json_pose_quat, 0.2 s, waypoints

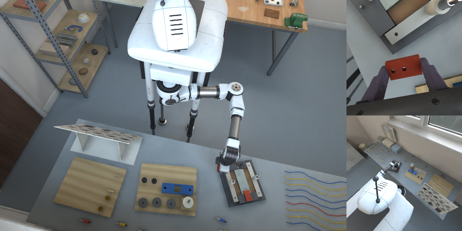R 502 367 101, 0 0 -100, 100 4 0, 55. Base. Camera 888 141 1284, -48 -8 -87, -22 98 3
{"arm": {"position": [0.502, 0.367, 0.101], "rotation": [0.002, -0.692, -0.722, 0.000], "gripper": 0.055}, "base": [0.000, 0.000, 0.000]}

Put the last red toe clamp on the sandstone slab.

{"arm": {"position": [0.482, 0.427, 0.102], "rotation": [0.003, -0.619, -0.785, -0.006], "gripper": 0.046}}
